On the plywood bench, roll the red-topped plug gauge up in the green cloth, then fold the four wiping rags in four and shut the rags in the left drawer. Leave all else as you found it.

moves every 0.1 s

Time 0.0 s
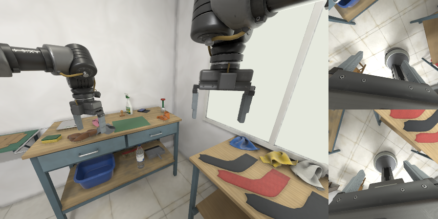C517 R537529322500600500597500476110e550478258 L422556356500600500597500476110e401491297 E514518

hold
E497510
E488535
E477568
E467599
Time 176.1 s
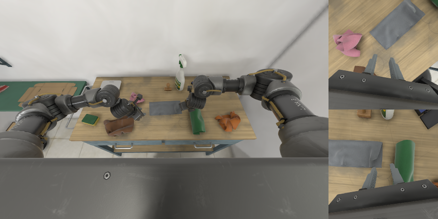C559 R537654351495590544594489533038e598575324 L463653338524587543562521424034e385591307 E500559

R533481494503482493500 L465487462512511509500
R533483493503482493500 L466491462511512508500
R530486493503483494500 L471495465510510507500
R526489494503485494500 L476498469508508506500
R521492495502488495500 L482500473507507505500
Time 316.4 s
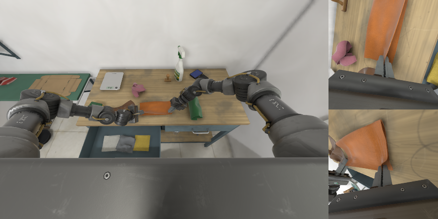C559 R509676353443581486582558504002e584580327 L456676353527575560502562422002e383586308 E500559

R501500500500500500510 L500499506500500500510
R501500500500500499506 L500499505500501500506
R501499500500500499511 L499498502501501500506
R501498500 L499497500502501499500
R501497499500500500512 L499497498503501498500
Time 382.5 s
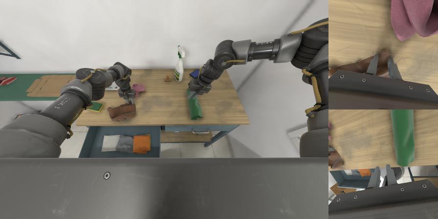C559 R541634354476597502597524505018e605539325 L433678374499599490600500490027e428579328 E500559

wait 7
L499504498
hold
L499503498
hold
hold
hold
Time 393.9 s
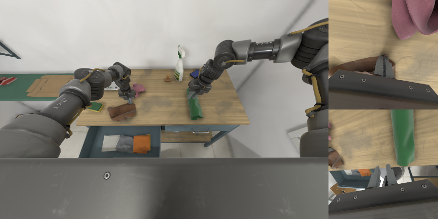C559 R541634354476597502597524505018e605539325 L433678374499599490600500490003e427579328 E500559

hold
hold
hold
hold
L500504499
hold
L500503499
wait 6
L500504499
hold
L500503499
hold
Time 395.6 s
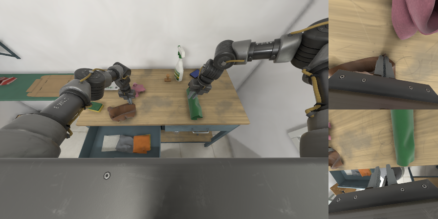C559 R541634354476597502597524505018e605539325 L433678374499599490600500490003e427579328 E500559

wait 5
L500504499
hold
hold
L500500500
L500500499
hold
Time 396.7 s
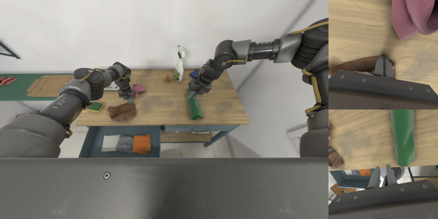C559 R541634354476597502597524505018e605539325 L433678374499599489600500490003e426579328 E500559

hold
hold
R500499500501499501500 L500497498501501500500
R500499500502498502500 L500493497502502498500
R499498500504497503500 L499485496503503496500
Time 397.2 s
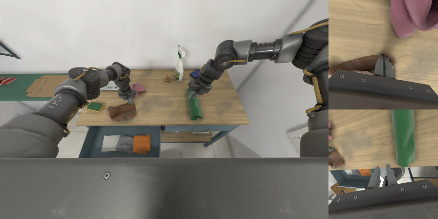C559 R541634354474597503596526506018e606539324 L433677373500600491599499489003e421577328 E500559

R498497499505496504500 L500479495504504495495
R497495498507495505500 L501472494505506493500
R499495499508494507500 L502468492507508491500
R498496499509493508500 L503465492508509490500
R498497500510492508500 L503466490508510490500
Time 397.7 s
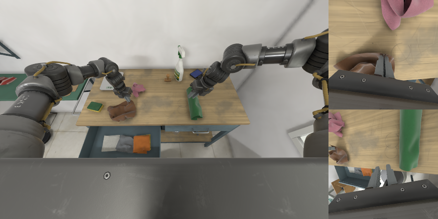C559 R540632354464593512592533518018e614541320 L434664370511599501597489478002e397568323 E500559

R497497500511491508500 L504466491509511488500
R497497500511491509500 L504466491510512487500e457485478
R497497500510492509500 L506467491510512487500
R497498499510492509509 L508468491510512487500
R497498500511492509500 L509470491510512487500
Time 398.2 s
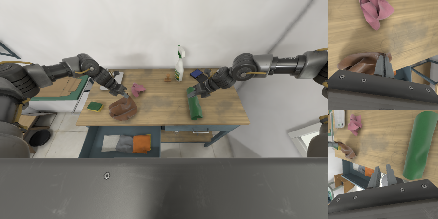C559 R538630354449583521583541538018e624546314 L437647365532594513587476456002e377562312 E500559

R497498500511492509500 L509471492510512487500
R497497500510492509500e513511488 L509471492510512487500
R496498500510491509500 L509471492510512487500
R496498500511491509500 L509470492511512486500
R496498499511491509500 L510470492511512486500
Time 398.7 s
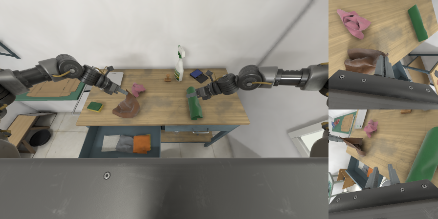C559 R537630354435572526571544556027e631553308 L441634362553583519571469437002e365560301 E500559

R496497500511491510500 L510469493511512487500
R495498500511491510500 L511469493510512487500
R495500500512491510500 L511469494510512487500e490496488
R494500500512491510500 L512468494510512487500
R494501500512491510500 L513467493511512487500
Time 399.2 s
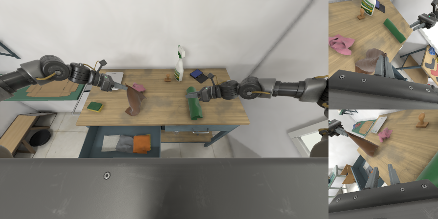C559 R534629354419552527551540576027e635561303 L447616358575563519547470417002e359559294 E500559

R494501500512491510500 L514468493511512487500
R493502499512490510500 L514468493511512487500
R492502499513490511500 L514468494510512487500
R491503500513490511500 L515469495510512487500
R491503500513490511500 L515470495510512488500
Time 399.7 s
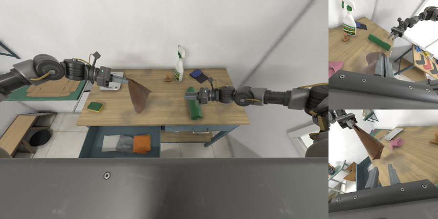C559 R530630354407532521531530590027e633571302 L454600355590542512522479405002e357560291 E500559

R490501500513489511500 L515472496510512488500
R489501500513489511500 L515473497509511488500
R488501500513490511500 L515476498509510489500
R487502499513490511500 L515477498508509490500
R488502499512491510500 L515480498507508491500e508501510
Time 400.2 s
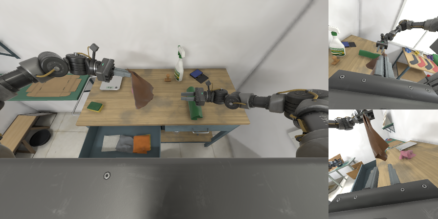C559 R525631354401510507509511599027e625581305 L462587353597523500501493400002e360562295 E500559

R489501500510492508500 L513484498506507492500
R491500500507494506500 L509489498505505494500
R494501500504496504500 L505493499503503496500
L502496499
R499500499
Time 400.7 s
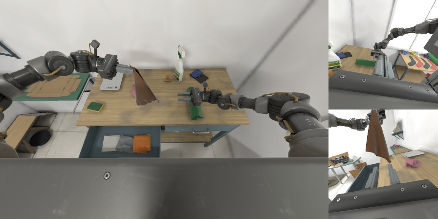C559 R521631354400500498498501600027e618588307 L466582353599514493493500400002e363563298 E500559

L501500500
L501500500
hold
hold
hold
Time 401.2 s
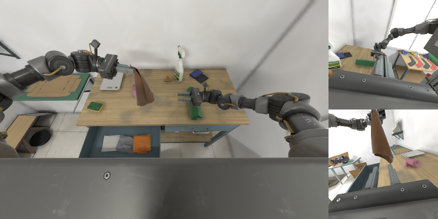C559 R521631354400500499499501600027e618588307 L466582353599514493493500400002e363563298 E500559

R500500500501500500500 L500500500500501500500
hold
hold
hold
hold
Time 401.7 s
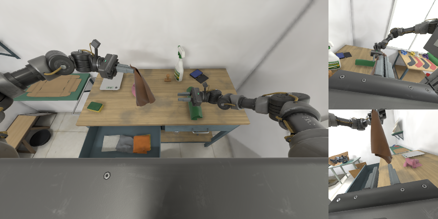C559 R521631354400500499499500600027e618588307 L466582353599514493493500400002e363563298 E500559

hold
hold
hold
hold
hold
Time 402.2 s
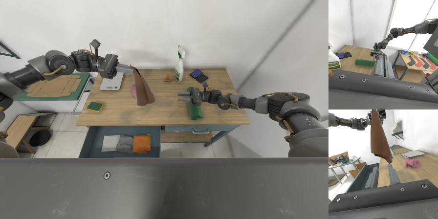C559 R521631354400500499499500600027e618588308 L466582353599514493492500400002e363563298 E500559

hold
hold
hold
hold
hold
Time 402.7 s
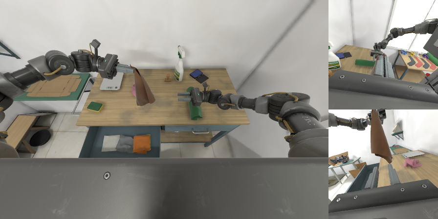C559 R521631354400500499499500600027e618588308 L466582353599514493492500400002e363563298 E500559

hold
hold
hold
hold
hold
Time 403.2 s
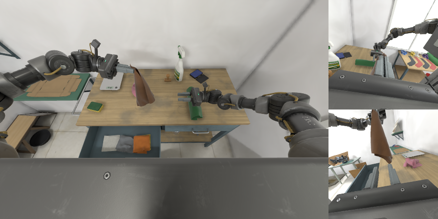C559 R521631354400500499499500600027e618588308 L466582353599514493492500400002e363563298 E500559

hold
hold
hold
hold
hold
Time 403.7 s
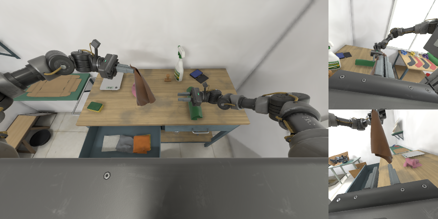C559 R521631354400500499499500600027e618588308 L466582353599514493492500400002e363563298 E500559

R500499500500502500500 L500500500500498500500
R500499499500505500500 L500500501500496500500
R500500498501508499500e509497495 L500499502500493500500
R500499498502511499500 L501499503500491500500
R499499498503514498500 L502499505500488500500
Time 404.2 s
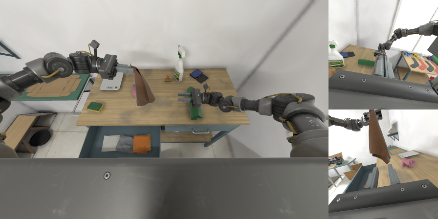C559 R520631353400501508508499600027e621587306 L466582354599514501501500400002e361564296 E500559

R498499499503517498500 L502499507501486500500
R498499499503518498500 L502500507500485500500
R498499500503518499500 L503500508500485500500
R497499501503518499500 L504500508500485500500
R497499502503518498500e501509492 L504499508501485500500
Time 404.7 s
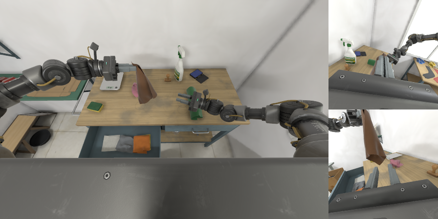C559 R519631353407502538538493592027e626590299 L468582358596514525525500403002e359566292 E500559

R497499502502518498500 L504500508500485500500
R496498502502518498500 L504500508500485500500
R496498503503519498500 L504500508500485500500
R496498503503518498500 L504500508500485500500
R495498503503518499500 L505500508500485500500e503504504
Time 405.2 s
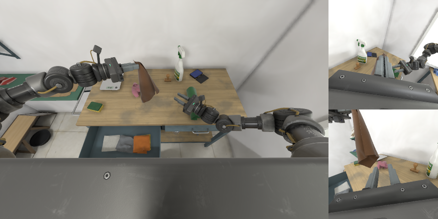C559 R518630355424503565564487576027e623598296 L470582362586515549549500413002e359569291 E500559

R495498503503518499495 L505500508500485500500
R493498504503518498500e474529496 L506500509500485500500
R492498505503518498500e468530497 L507501509500485500500
R489497507503519498500e460533497 L507501509500485500500
R487498508503519498500e454534495 L508501509500486500500
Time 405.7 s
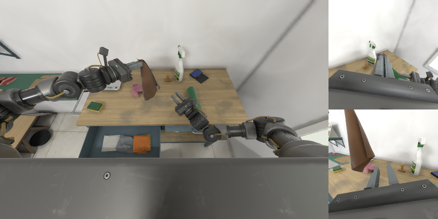C559 R514629357447502585583482552022e610612294 L473582366571515569570500428002e363573295 E500559

R484497508503518498500 L509500509501486500500
R483497508504518499500e444535487 L510501509501485500500
R482496510504519499500e439535482 L510501509500485500500
R481497510503519498500e435532479 L510501509500485500500
R482496510503517498500e437524479 L510501508500487500500
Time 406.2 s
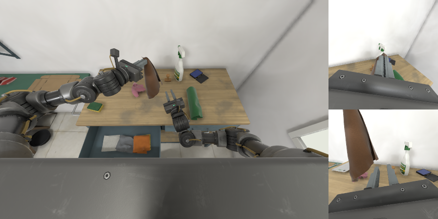C559 R506627362476498597595477523022e582628287 L477582371552514584585501448002e375583303 E500559

R484497508502514498500e445517480 L508501507500488500500
R488497506502511499500e457511484 L506501506500491500500
R492498503501507500500e471507489 L504501504500494500500
R497499502501504500500e485503494 L503500502
hold
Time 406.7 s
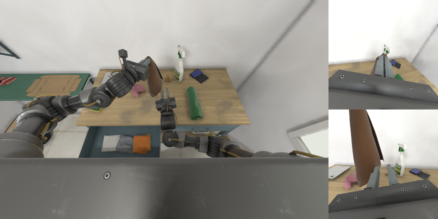C559 R500627364492496600597475507022e564633280 L480583373540515590591500459002e385592306 E500559

R500499500
hold
hold
hold
hold
